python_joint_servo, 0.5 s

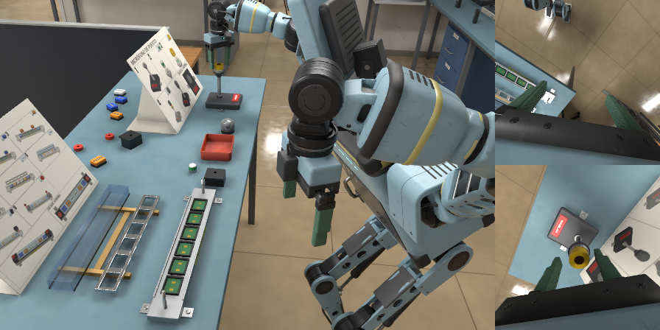R joints 49 111 -16 64 -72 99 -142, 322 -744 1028, 2 -1 -100, 93 38 1, 61. L joints 16 136 41 90 -45 103 -151, 440 345 1174, 0 0 -100, 0 100 0, 110. Torso joints 325. Base. Camera 679 820 1604, -25 -80 -55, -96 28 1
right.servo_j([0.860, 1.940, -0.285, 1.122, -1.262, 1.726, -2.483])
right.gripper.move(0.061)
left.servo_j([0.277, 2.372, 0.718, 1.571, -0.787, 1.794, -2.634])
left.gripper.move(0.110)
torso.move(0.325)
base.move(0.000, 0.000, 0.000)

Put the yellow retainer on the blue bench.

right.servo_j([0.851, 1.942, -0.275, 1.127, -1.259, 1.726, -2.475])
right.gripper.move(0.023)
